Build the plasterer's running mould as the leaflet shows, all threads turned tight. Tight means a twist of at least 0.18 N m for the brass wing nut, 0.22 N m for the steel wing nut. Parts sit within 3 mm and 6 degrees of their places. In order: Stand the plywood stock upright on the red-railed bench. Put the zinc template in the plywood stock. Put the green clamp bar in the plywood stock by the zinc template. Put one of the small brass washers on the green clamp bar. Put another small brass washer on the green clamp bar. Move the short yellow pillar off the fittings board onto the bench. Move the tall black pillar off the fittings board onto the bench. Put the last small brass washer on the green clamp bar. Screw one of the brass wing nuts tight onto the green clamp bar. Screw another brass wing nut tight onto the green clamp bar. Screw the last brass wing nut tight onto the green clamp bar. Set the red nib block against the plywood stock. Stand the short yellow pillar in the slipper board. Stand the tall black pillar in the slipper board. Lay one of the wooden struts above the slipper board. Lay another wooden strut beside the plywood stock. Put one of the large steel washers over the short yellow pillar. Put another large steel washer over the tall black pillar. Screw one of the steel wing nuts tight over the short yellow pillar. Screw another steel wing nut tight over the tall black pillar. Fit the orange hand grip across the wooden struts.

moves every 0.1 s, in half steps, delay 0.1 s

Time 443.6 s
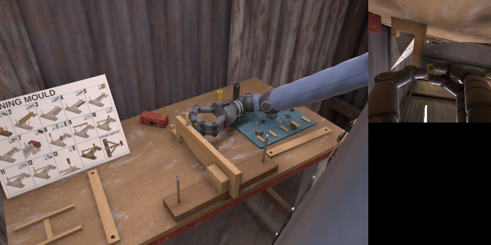C536 R505673479414499450550514414005t500485659i515516660m485508658e639596442

hold
R498496494
hold
hold
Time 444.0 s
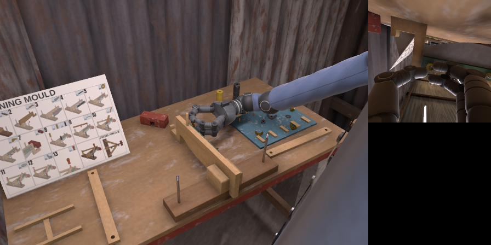C536 R505673479414500449551514415005t500485659i515516660m485508658e639595442

hold
hold
R497496497
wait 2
R499496496
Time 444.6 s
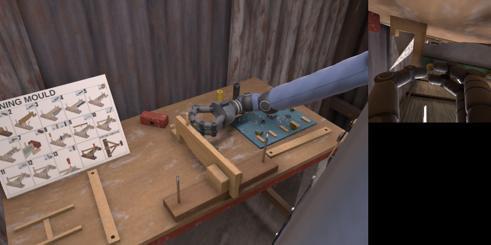C536 R504673479414500449551514415005t500485659i515516660m485508658e639595442

hold
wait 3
R496498495
R491498493
R489496491
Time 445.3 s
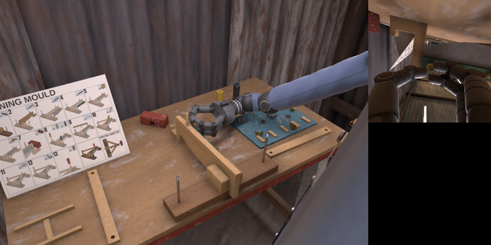C536 R504673478414500449551514415005t500485659i515516660m485508658e638595442

R490496491
R494496494
hold
hold
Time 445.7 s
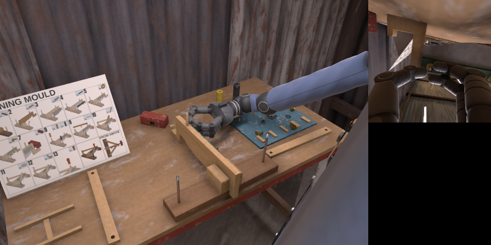C536 R502673477414500449551514415005t500485659i515516660m485508658e638595443

hold
Rt500501499i500497499
Rt500499500i500499500
Rt500498500i500502500m500502500
Rt500497500i500503500m500503500
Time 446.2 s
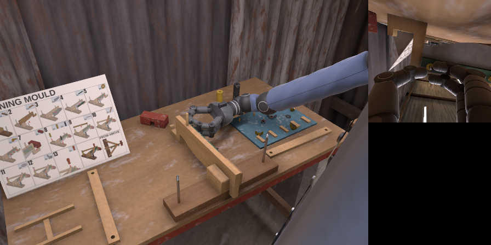C536 R502673477414500449551514415006t500484659i515516660m485508658e638595443

Rt500496500i500505500m500506500
Ri500502500m500508501
Ri500499500
Ri500499500m500505502
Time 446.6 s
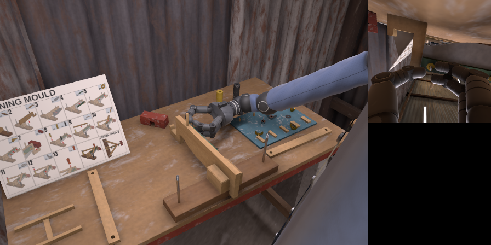C536 R502673477414500449551514415015t500480658i515519660m485516659e638595443

hold
hold
hold
R515496506
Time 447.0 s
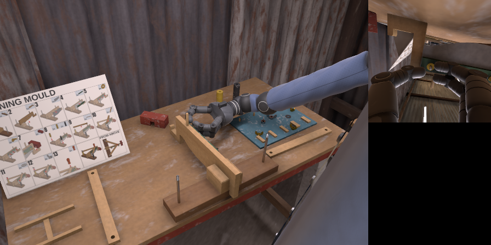C536 R502673477414500449551514415016t500480659i515519660m485518660e638595443

R531496515
R543492521496500495500
R548488524494502487500
R557476529486502473500
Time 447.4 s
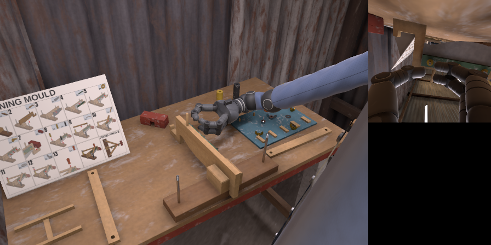C536 R510672482414502450550509414016t500480659i515519660m485518660e642593442

R561464530479502463500
R558462527480504467500
R550468521488502477500
R529482511494500487500
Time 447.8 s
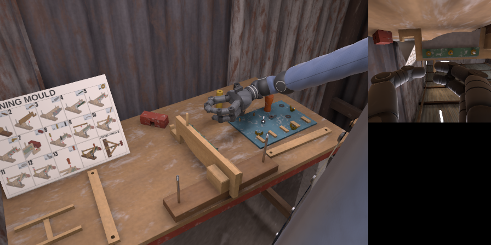C536 R523666488414514451548487413016t500480659i515519660m485518660e651578444

R508490504
R499498498
hold
hold
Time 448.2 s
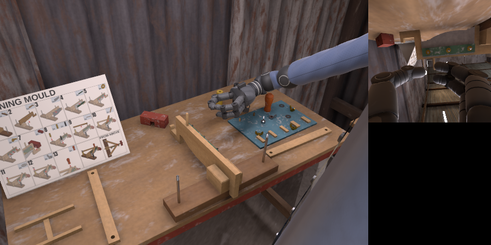C536 R524665489415515450548485413016t500480659i515519660m485518660e651577444

hold
hold
hold
hold
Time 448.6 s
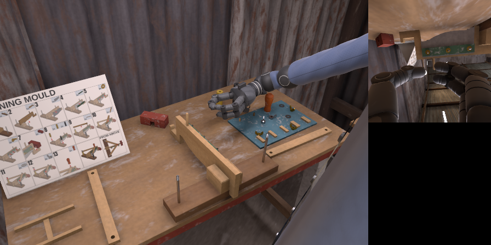C536 R524665489415515450548485413016t500480659i515519660m485518660e651577444

Rt500498502i500502502m500502502
Rt500486512i500515512m500516512
Rt500460521i500541520m500541520
Rt500441516i500554516m500555516
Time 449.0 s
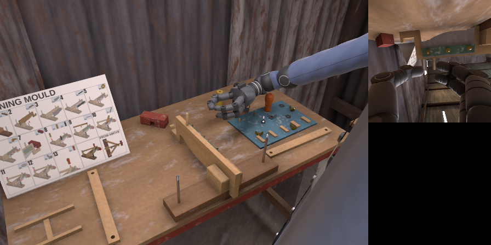C536 R524665489415515450548485413070t500453677i515546678m485546678e651577444

Rt500449506i500549506m500549506
hold
Rt500485497i500518497m500518497
Rt500493498m500509498
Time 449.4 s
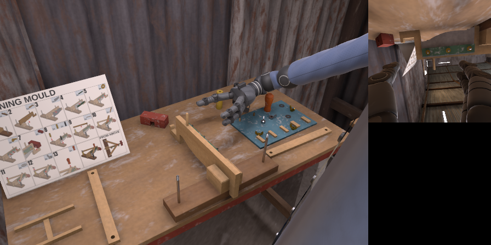C536 R524665489415515450548485413151t500412678i515585680m485585680e651577444

Rt500495498
Rt500499499i500501499
R504496499499500498500t500507500i500492500m500493500
R514494504498502494500t500512500i500488500m500489500
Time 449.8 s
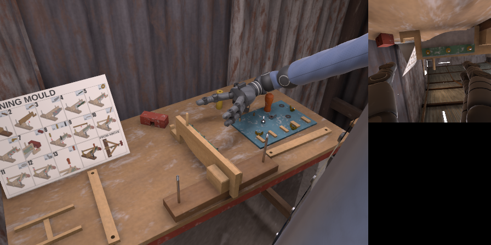C536 R525665489415516450547484413150t500413677i515585679m485585679e651577444

R522492509494502489500t500512499i500489499m500490499
R527492510494502487500t500509499i500490499m500491499
R525492510493502486500t500507500i500489500m500490500
R525494510493504486500t500506500i500488500m500489500
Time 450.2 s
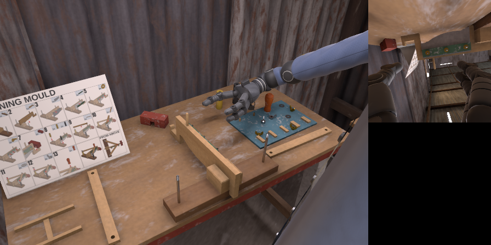C536 R530665492415521451544475414123t500425677i515571678m485572678e654572444

R522492509493504486500t500506500i500488500m500489500
R523494507491504486500t500507500i500489500m500489500
R522492509493504486500t500507500i500488500m500489500
R524494509493502486500t500508500i500488500m500489500
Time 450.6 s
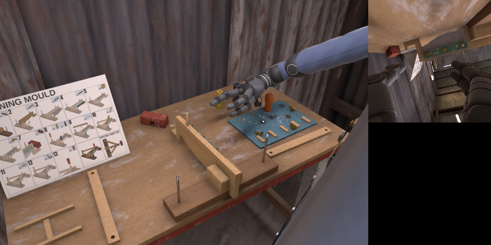C536 R536664494416527453537465414101t500434677i515556678m485558678e656568444

R522492507493502486500t500508500i500488500m500489500
R519494506493504486500t500509500i500488500m500488500
R520492508493504486500t500509500i500488500m500488500
R522494507493504486500t500509500i500488500m500488500
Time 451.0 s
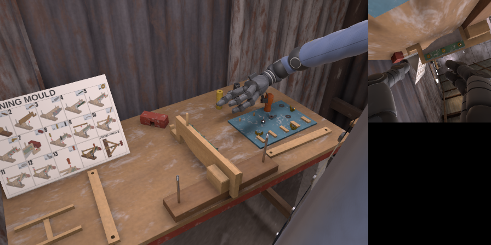C536 R540664496418532453532457415079t500443677i515543678m485546678e657563444

R520494508493504486500t500509500i500488500m500488500
R519494506493506486500t500512500i500488500m500488500
R519492506494506487500t500512500i500488500m500487500
R519494506494504487500t500512500i500488500m500487500
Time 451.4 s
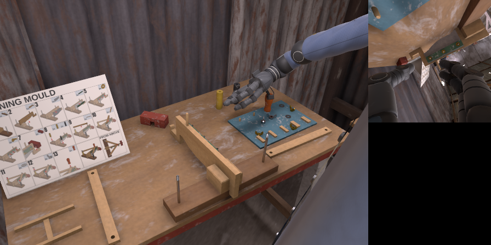C536 R545663499419538455523449417048t500458677i515527678m485529678e659559444

R517492507493504486500t500512500i500487500m500487500
R517494507493506486500t500512500i500489500m500487500
R517494507493506486500t500512500i500494500m500494500
R516494505493506486500t500512500i500497500m500495500
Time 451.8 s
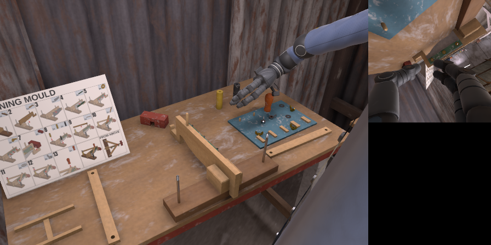C536 R549663501422544456513442419021t500473677i515516678m485517679e659555444

R516494505494506487500t500512500
R516494505494506487500t500501499i500497499m500496499
R516494505493506486500t500503498i500495498m500495498
R517494507493508486500t500501500i500499500m500499500
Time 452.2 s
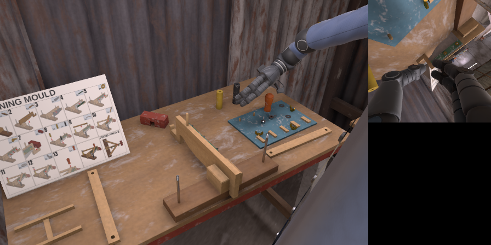C536 R553662502424549457504437422010t500479676i515512677m485513677e660552444

R516494505494508487500t500505500i500499500m500499500
R516494505494508487500t500506499i500498499m500497499e492484507
R515492506494506487500e486482507
R515494506494506487500t500501501i500502501m500502501e487492505
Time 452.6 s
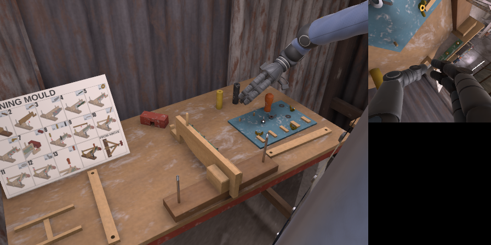C536 R556662504426553459494434425003t500485675i515511677m485511677e660548444

R516496505495508487500m500504501e495496504
R516494505495508487500i500503501e495496504
R516494503494508487500
R516496503493508486500
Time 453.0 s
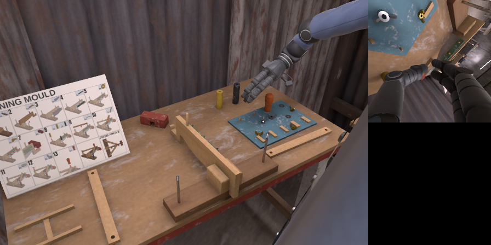C536 R560662506429558461482431430007t500484677i515514678m485514678e661546444

R515494506493508486500
R515492506495508487500
R515496506495510487500
R516496505494510487500
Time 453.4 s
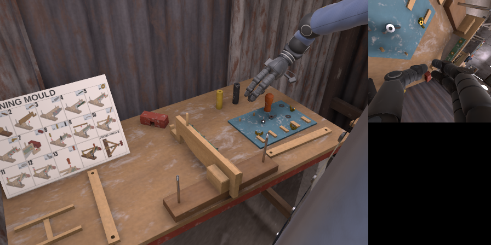C536 R564662508432563463470430435008t500484677i515514678m485514678e662544444

R514494504494508489500
R514494504495508487500
R515494506495510487500
R515494506495510487500
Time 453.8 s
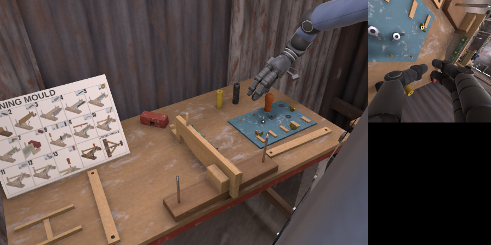C536 R567661509435568465460431440008t500484677i515514678m485515678e662542444

R516496503496510489500
R514496504494510489500e494512506
R516496503494510487500
R515494506495510487500
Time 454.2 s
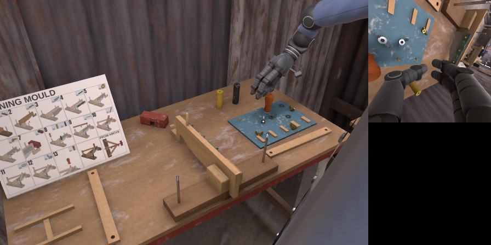C536 R571661511439572467449432447008t500484677i515514678m485515678e663542443

R515492506496510489500
R515494506496510489500
R514496504496512489500
R514496504496512489500
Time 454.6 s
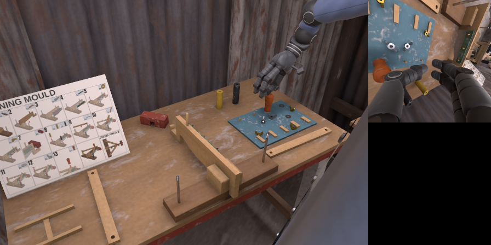C536 R574661513442575469441435452008t500484677i515514678m485515678e664541443

R516496505496510489500
R516496505496510489500
R515496506496512489500
R514494504496512489500
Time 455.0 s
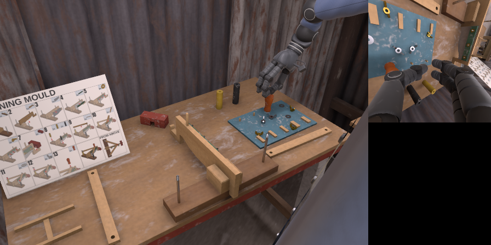C536 R578661515446579472431439461008t500484677i515514678m485515678e664540443

R514494504498512488500
R516496505498512488500
R516496505496512489500
R514496504496512489500
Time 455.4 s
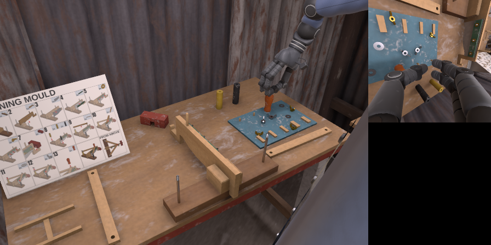C536 R581661516450583474424444468008t500484677i515514678m485515678e665539442

R514498504497512491500
R516498505499512490500
R516498505498512488500
R516496505498512488500
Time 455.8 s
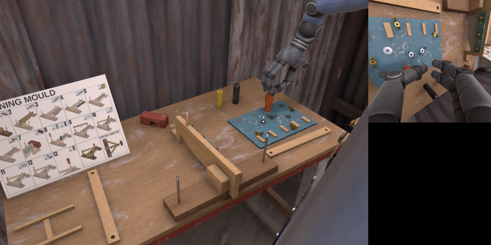C536 R585661518455586477416450478008t500484677i515514678m485515678e665539442

R514496504497512491500
R516496505497512491500
R516498505499514490500
R515498506499514490500
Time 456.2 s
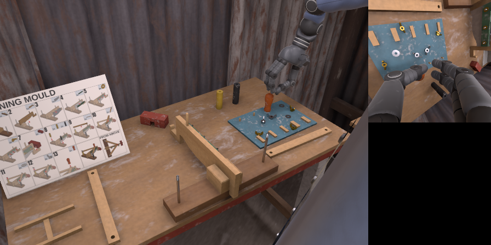C536 R589662520459589480411456487008t500484677i515514678m485515678e666539442

R516498505499512490500
R515496506499512490500
R516496505499514490500
R516498505499514492500
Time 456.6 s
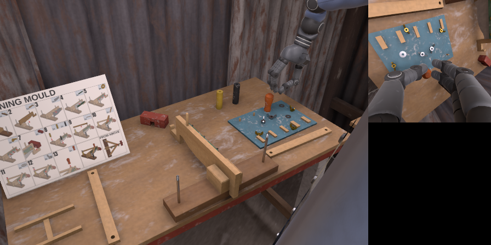C536 R592662521463591482408462496008t500484677i515514678m485515678e666538442

R516498505501512491500
R516500505501512489500e488496508
R516500505499514490500
R516500505499514492500
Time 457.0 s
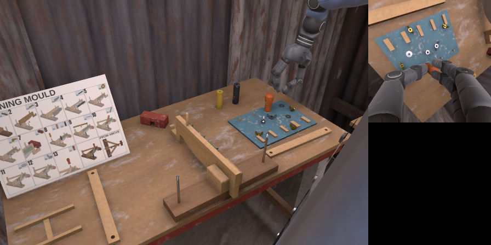C536 R596663523468593485405468505008t500484677i515514678m485515678e666537442

R518500504499514492500
R519500506501514489500
R517502507501514489500
R516504505501514491500
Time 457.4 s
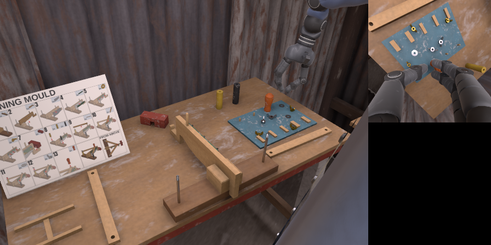C536 R601664526473596488405475517008t500484677i515514678m485515678e666538441

R518504504499514492500
R519504506501514491500
R514502504502512493500
R506500500
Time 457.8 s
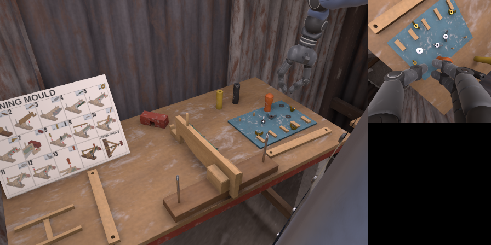C536 R605665527477597491405480525008t500484677i515514678m485515678e666538441

hold
hold
hold
hold
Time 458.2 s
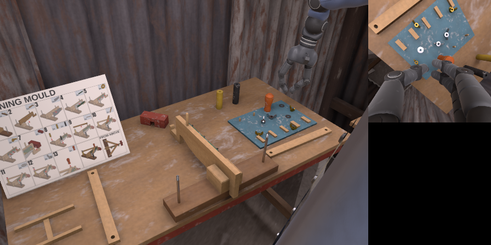C536 R605666527477597491405480525008t500484677i515514678m485515678e666538441

hold
hold
R508500499501506496500
R516506505500512494500
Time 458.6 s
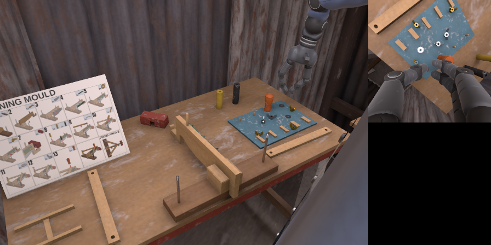C536 R605666527478597491405481527008t500484677i515514678m485515678e666538441

R519510506502514493500
R517514507502514493500
R516516505501514491500
R516518503501516491500
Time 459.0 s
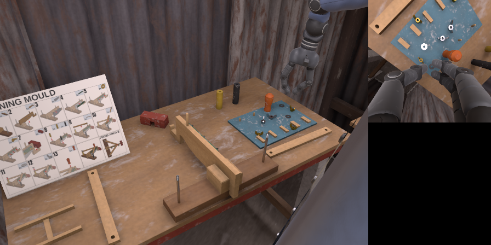C536 R609670529483598494408486537008t500484677i515514678m485515678e665540442

R514520504504516492500
R511524502504514492500e485510512
R508532499502510495500e479510512
R504532499501506497500e479516512
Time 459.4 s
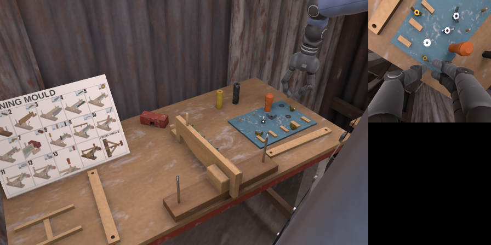C536 R612676531487599497411490545008t500484677i515514678m485515678e664541443

R504522499
hold
hold
hold
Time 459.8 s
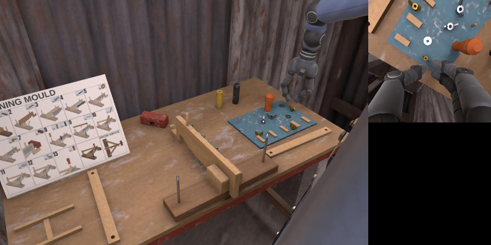C536 R613679531488599497412491547008t500484677i515514678m485515678e663542443

hold
hold
hold
R501496496
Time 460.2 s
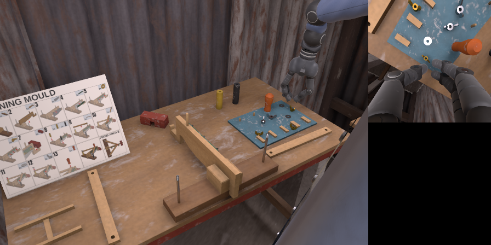C536 R612679531488599497412491546008t500484677i515514678m485515678e663542443

hold
hold
hold
hold
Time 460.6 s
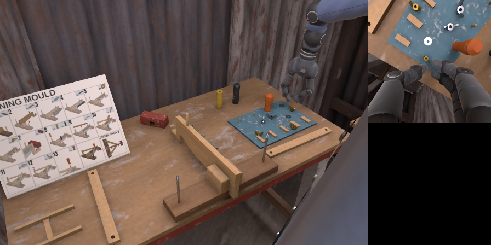C536 R613679531488599497412491546008t500484677i515514678m485515678e663542443

hold
hold
hold
hold
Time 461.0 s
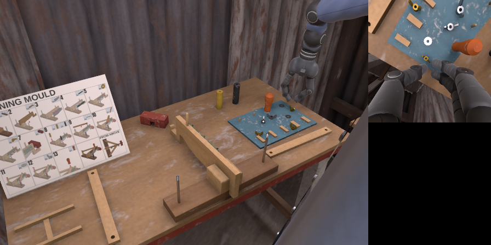C536 R613679531488599497412491546008t500484677i515514678m485515678e663542443

hold
hold
hold
hold
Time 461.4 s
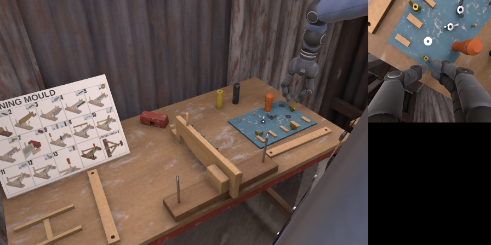C536 R613679531488599497412491546008t500484677i515514678m485515678e663542443

hold
hold
hold
R499520498501500497500
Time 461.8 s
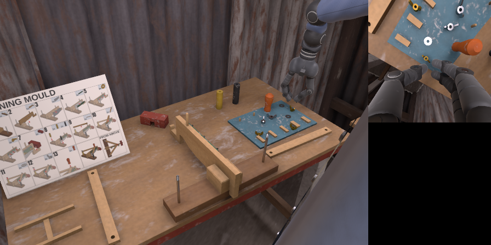C536 R613679531488599497412491546008t500484677i515514678m485515678e663542443

R499542498501498497500
R499542498
R499528498500500500500
R501510496
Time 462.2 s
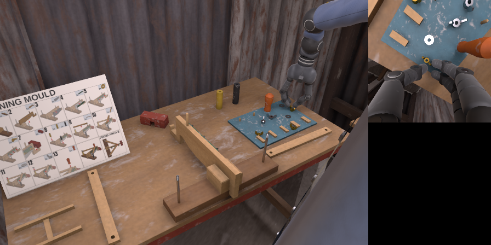C536 R613687531489599497411492546008t500484677i515514678m485515678e660546445

R501500496t500504500i500496500m500496500
Rt500505500i500495500m500495500
Rt500505500i500495500m500495500
Rt500505500i500495500m500495500
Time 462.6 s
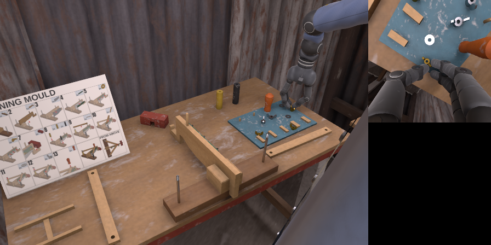C536 R613688531489599497412492546000t500489677i515510678m485510678e660547445

Rt500502499i500498499m500498499
Rt500505497i500496498m500497498
Rt500506497i500495498m500496498
Rm500497499
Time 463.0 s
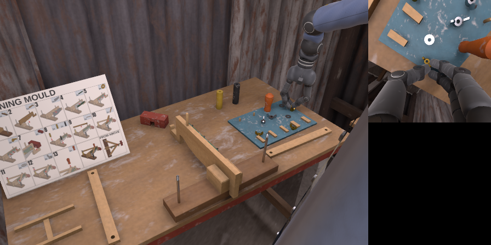C536 R613688531489599497412492546000t500491676i515509678m485507677e660547445

Ri500495498
R501492496
R499478496
R499462496
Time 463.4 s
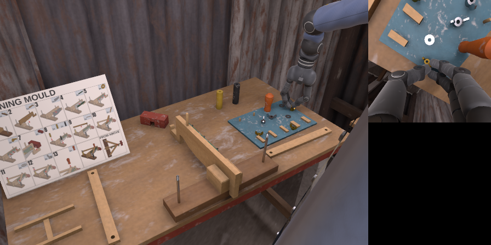C536 R613687531489599497412491546000t500492676i515509678m485506677e661546444

R498452494499498503500
R492448488498494505500
R471454466493488511500e506488500
R450462441488482521500e513492494
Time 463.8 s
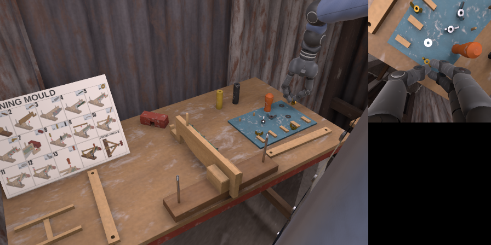C536 R608676526483598493409487540000t500492676i515509678m485506677e665542442

R437472422485474531500e516500492
R431482416483470536500e510514492
R428490413481468543500e502518495
R428496415483466548500e503526501
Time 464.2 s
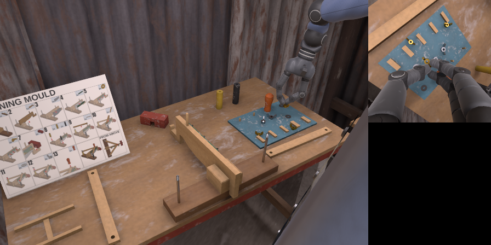C536 R593673509461589476409466523000t500492676i515509678m485506677e670543439

R424494416486466551500
R424498414487468555500
R424500416489470559500
R426500420491472560500
